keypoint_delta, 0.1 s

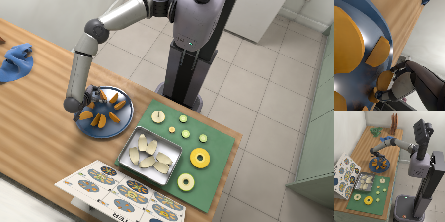R -210 977 522, 72 66 22, -43 17 89, 36, tips 12 6 104, 13 74 105, 5 37 59, -8 34 53. Base. Camera 1016, 9 90 42, 100 -10 0

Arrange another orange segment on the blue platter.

R507474493483511531487507499t501507500i501493500m500500497r500500498 B500500500
